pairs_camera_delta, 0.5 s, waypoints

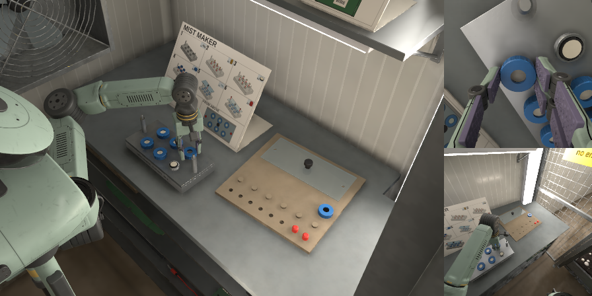R -103 6 1409, 0 70 71, -95 21 -21, 42. Camera 1074, 0 -70 -71

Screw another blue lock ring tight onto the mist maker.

position x=+0 y=+1 z=-1 rotation rx=+0.0 ry=+44.5 rz=+44.9 grip=-6
